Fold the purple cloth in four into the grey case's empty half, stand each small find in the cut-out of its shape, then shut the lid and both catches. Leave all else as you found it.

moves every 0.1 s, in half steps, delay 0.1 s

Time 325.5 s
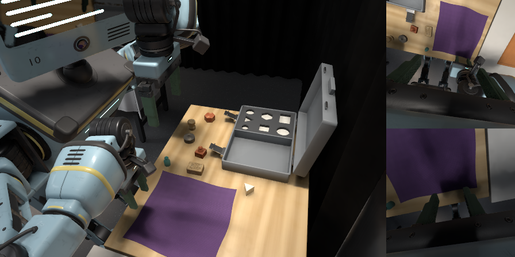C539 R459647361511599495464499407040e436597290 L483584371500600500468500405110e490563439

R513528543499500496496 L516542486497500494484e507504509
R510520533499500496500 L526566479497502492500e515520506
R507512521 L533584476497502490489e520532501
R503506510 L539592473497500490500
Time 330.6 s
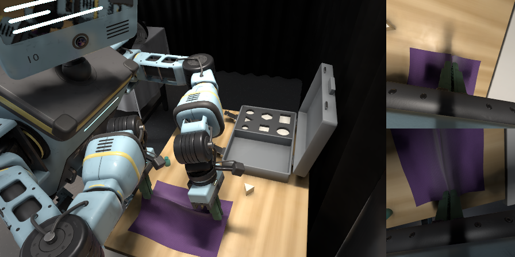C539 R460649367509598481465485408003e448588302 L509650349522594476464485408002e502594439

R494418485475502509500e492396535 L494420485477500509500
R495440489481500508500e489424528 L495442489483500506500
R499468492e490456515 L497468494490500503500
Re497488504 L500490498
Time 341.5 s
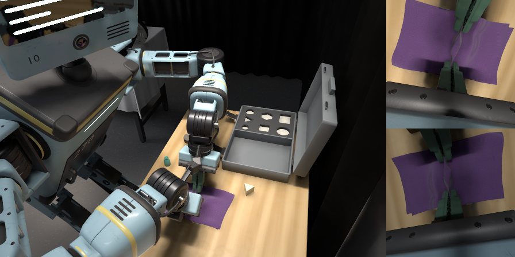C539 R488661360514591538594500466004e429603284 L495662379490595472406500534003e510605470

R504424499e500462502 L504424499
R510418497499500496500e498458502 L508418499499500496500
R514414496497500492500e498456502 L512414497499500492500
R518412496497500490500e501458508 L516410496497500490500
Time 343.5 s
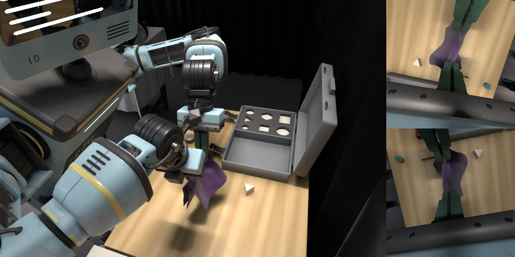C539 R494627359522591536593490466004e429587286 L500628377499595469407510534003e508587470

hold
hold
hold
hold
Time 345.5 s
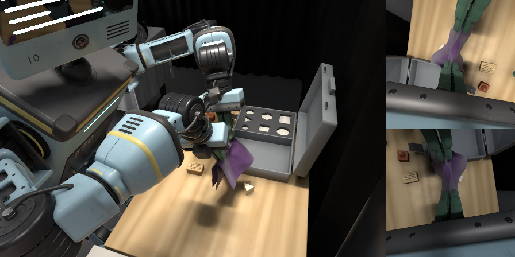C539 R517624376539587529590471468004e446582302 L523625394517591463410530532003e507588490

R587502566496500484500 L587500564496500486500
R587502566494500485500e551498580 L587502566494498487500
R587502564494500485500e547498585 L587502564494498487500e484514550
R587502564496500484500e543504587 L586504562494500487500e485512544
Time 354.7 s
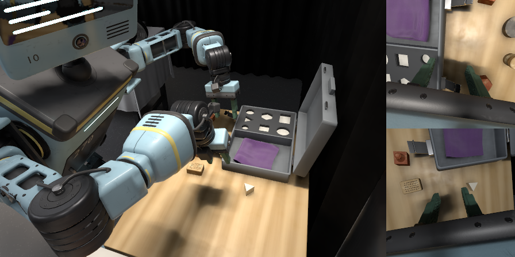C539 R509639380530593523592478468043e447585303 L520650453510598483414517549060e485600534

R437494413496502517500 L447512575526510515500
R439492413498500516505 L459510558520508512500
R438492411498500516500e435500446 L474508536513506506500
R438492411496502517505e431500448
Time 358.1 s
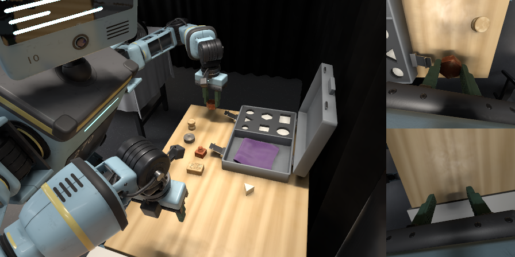C539 R479635339506598519594500466061e417586280 L514645467500600500414500551037e482598537

L608502478500488500500
L610502478500488498500
L610502478500486498500e547492444
L610502480500486498500e546490438
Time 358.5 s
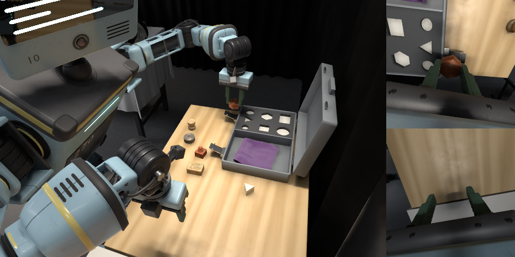C539 R479635339506598519594500466061e417587280 L537646463499600500410499543037e493598525

Re502504500 L610502480500488498500e546494432
L604502481500488498500e545498426
Re498494500 L585504483500490498500e534496435
L559506488502494498500
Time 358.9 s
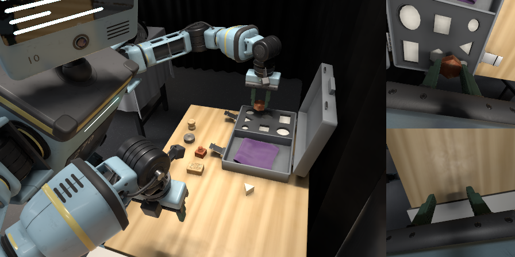C539 R479635339506598519594501466061e417587280 L559646458498600500406499535037e502597510

L531500494
L510502501500498498500
hold
hold
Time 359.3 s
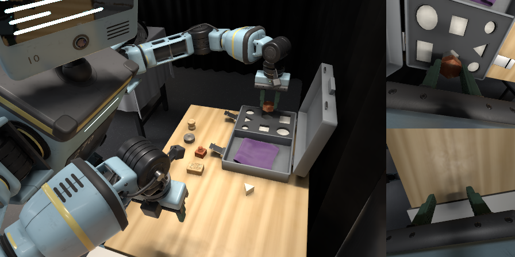C539 R479635339506598519594500466061e417587280 L563646458500600500406500533037e503597507

L500520500
L500538500
L502538502
L502524502
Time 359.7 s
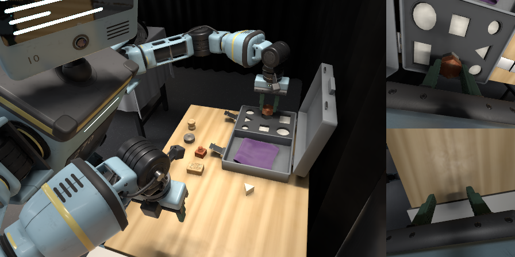C539 R479635339506598519594501466061e417587280 L563652458500600500406500533037e504599507

L500518500
L500518500
L500518500
L500516500
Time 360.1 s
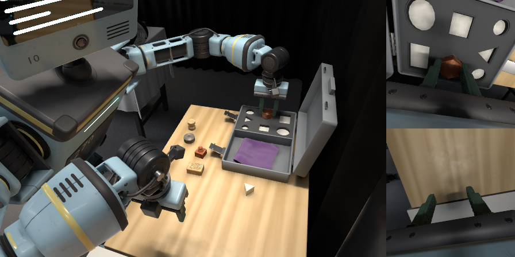C539 R479635339506598519594500466061e417587280 L563656458500600500406500533037e504601507

L500512500
L500504500
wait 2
L500502500500502500514
L500502500500502500506
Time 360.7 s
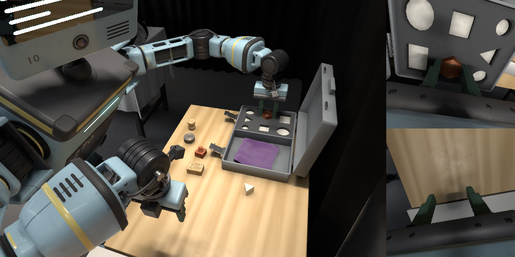C539 R479635339506598519594500466061e417587280 L563657458500600500406500534037e504602507

L500500500500500500500
hold
L500484498
L497458494
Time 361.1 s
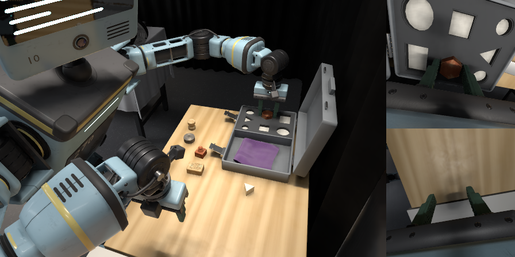C539 R479635339506598519594501466061e417587280 L563657458500600500406500534043e504601507

L490450471500496500500
L478464436500492500500e510476470
L471484411500488500503
L468494403500486500500
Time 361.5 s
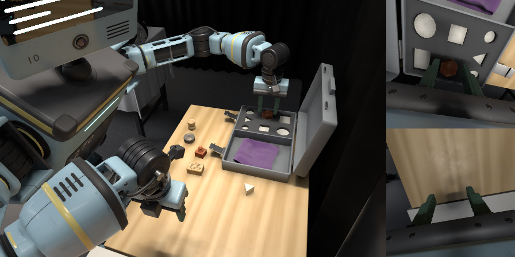C539 R479635339506598519594500466061e417586280 L560649449500600500405500530043e505597502

L465502402500486502500
L467502401500486500500
L467504401500486500500e516496433
L467504401500486500500e512494432
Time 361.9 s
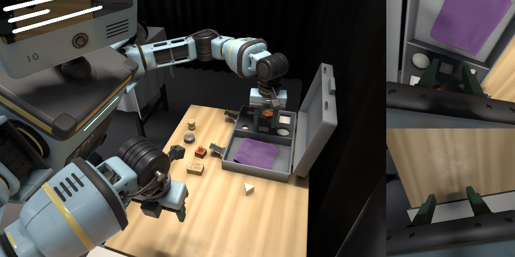C539 R479635339506598519594501466061e417586280 L552649428500600500402500520046e509597489

L465502402500486500503e509494428
L467502401500486500500
L467504401500486500500
L467504401500486500500
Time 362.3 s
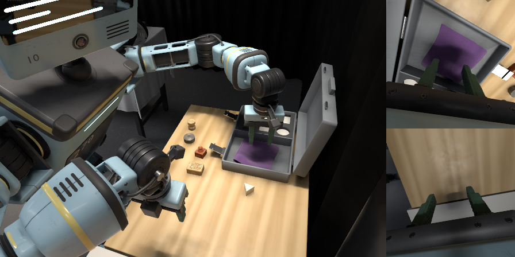C539 R479635339506598519594501466061e417586280 L545650406500600501400500509046e510597472

L465504402500486500500
L465508402498486500500e489500415
L469510411498488500500e486502421
L477510428500490500500e483500432
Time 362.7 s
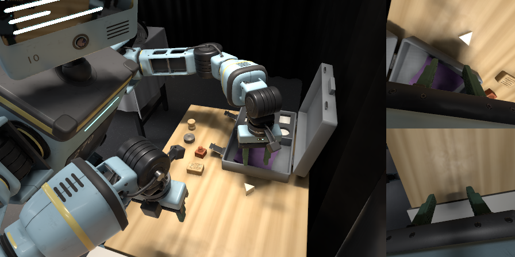C539 R479635339506598519594501466061e417587280 L538651385500600500400500499049e507598454

L486508453500494500500e486500455
L494504481e494502485
hold
hold
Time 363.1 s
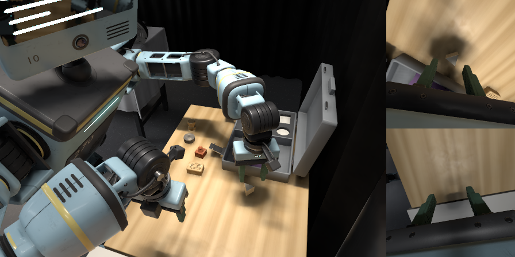C539 R479635339506598519594501466061e417587280 L535652377500600500400500495049e506598448

hold
L498526500
L498550500
L498558500
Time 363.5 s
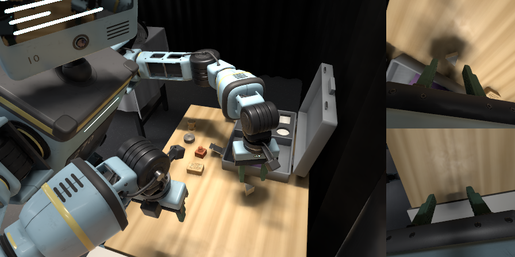C539 R479635339506598519594500466061e417587280 L534656377500600500400500495049e506601448

L500546500
L500528500
hold
hold
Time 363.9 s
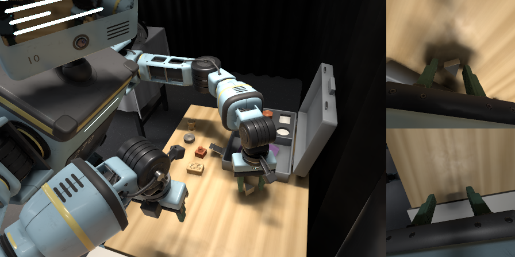C539 R479635339506598519594501466061e417587280 L534664377500600500400500495049e506604449

L500500500500500500472
hold
hold
hold
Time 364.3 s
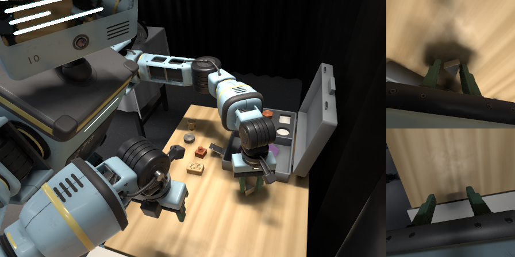C539 R479635339506598519594500466061e417587280 L534664377500600500400500495027e506604449

hold
hold
L500494500
L500468500
L500438502500502500500
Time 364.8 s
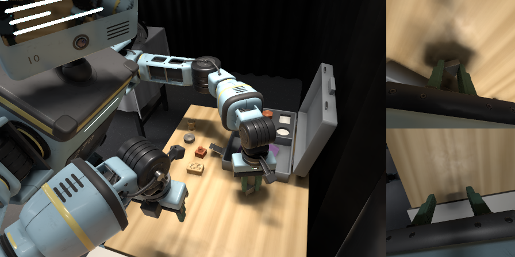C539 R479635339506598519594501466061e417587280 L534662377500600500400500495026e506603449

L501418510500506500500e500452514
L503414526500510500500
L508444562500512500500
L512482593500514500500
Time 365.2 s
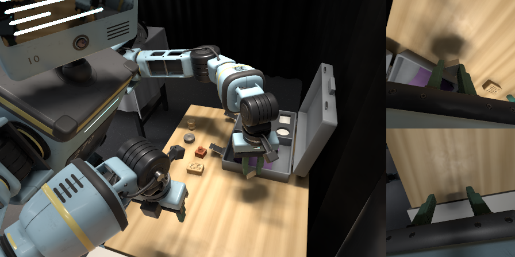C539 R479635339506598519594500466061e417587280 L535646383500600500400500501026e507595455

L514502611500514500500e516498609
L514504611500514502500
L514502609500514502500
L514502607502514500500
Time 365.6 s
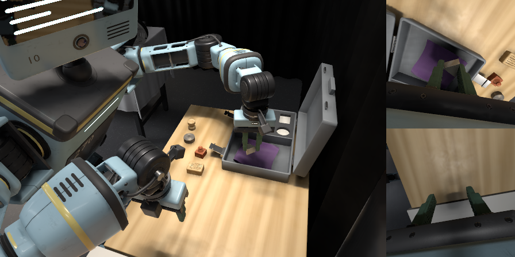C539 R479635339506598519594500466061e417587280 L538646407500600499401500512026e510595479

L516502609502514500500e488502594
L516504609500516500500e482500593
L516502609500516502500e477504590
L514502609500514500500e473506586
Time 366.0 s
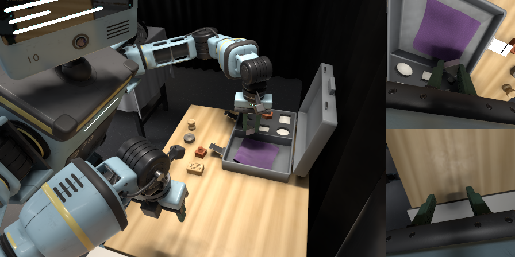C539 R479635339506598519594500466061e417586280 L542646431500600500403500524026e506596499

L514504607502514500500e468506583
L515500599500512500500e469504571
L510502577500510502500e476504549
L507498552500506500500
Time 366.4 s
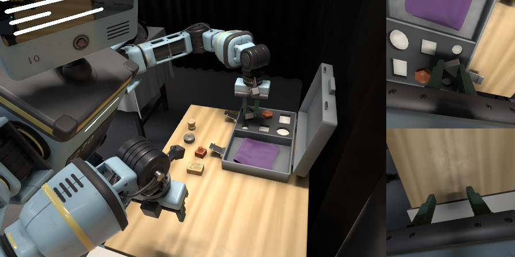C539 R479635339506598519594500466061e417587280 L545647451500600499405500532026e500597514

L503500526
hold
hold
hold
L502518498
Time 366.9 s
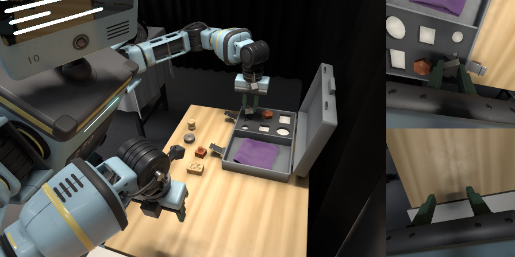C539 R479635339506598519594501466061e417587280 L545647455500600500406500533026e499597516

L501534496
L499536496
L500524498
L500518498
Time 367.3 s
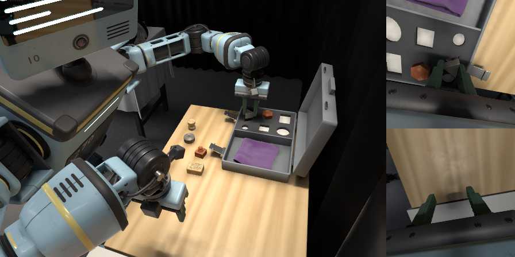C539 R479635339506598519594501466061e417587280 L545653454500600500406500533026e499600516

L500518500
L500518500
L500520498
hold
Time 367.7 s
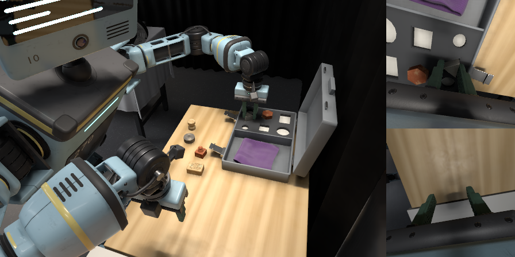C539 R479635339506598519594500466061e417587280 L545657454500600500406500533026e499602516

L500504498
hold
hold
L499504496500500500514
L499504496500500500507
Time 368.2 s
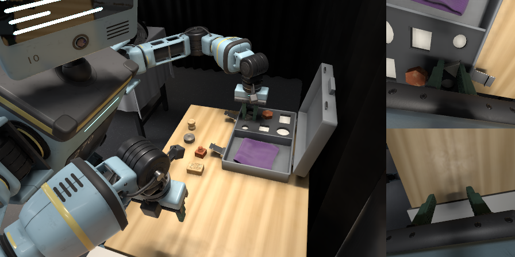C539 R479635339506598519594500466061e417587280 L545657454500600500406500533027e499602516

hold
hold
L498486502
L496460501
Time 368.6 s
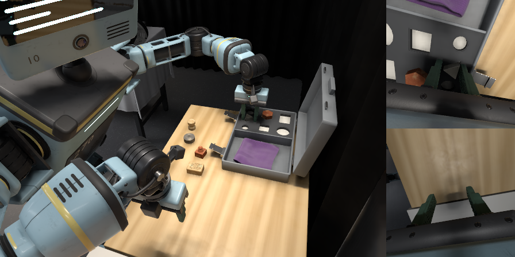C539 R479635339506598519594501466061e417587280 L545658454500600500406500533033e499602516

L475450493500498500507
L441462483500492500500e490482515
L416482476500488500507e488486518
L406496474500488500500e490494515
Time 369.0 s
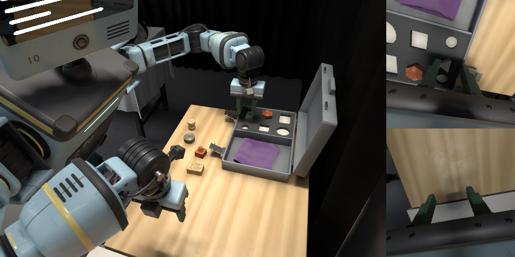C539 R479635339506598519594501466061e417586280 L537649452500600500404500530047e498598518

L404504474500488502507e492498513
L404506474500486502500
L404504472500486500507
L402506472500488502500
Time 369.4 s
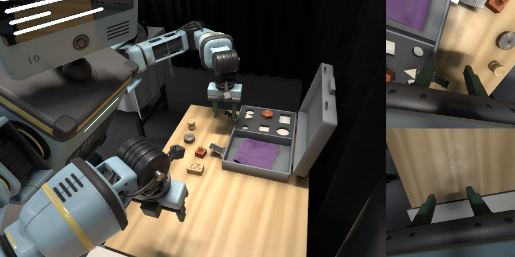C539 R479635339506598519594501466061e417586280 L516649446501600500402501520061e497598520

L404508472500488502500
L404510472500488502500e512492482
L414510475500488502500
L431510481500490502500
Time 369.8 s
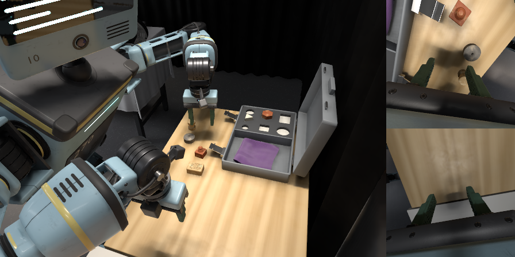C539 R479635339506598519594500466061e417586280 L495651440500600500401500511062e499597516

L456508487500494502503
L481504494
hold
hold
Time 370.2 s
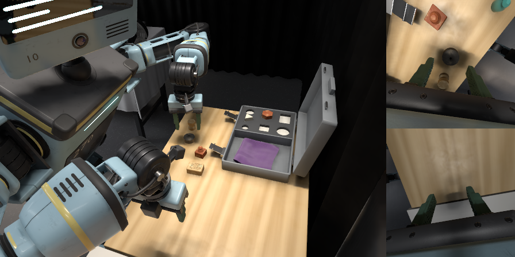C539 R479635339506598519594501466061e417586280 L487652438500600500400500507065e500597514

hold
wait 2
Re500506500 L502524498
L502550498
L502556498
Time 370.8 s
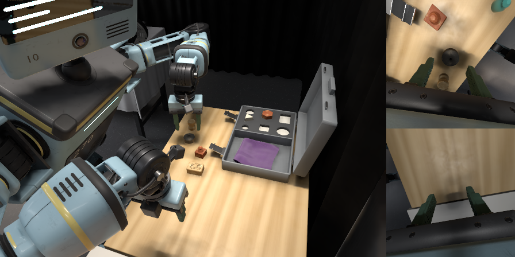C539 R479635339506598519594501466061e417587280 L487656438499600500400499508065e501601513

L502546500
L500530500
hold
hold
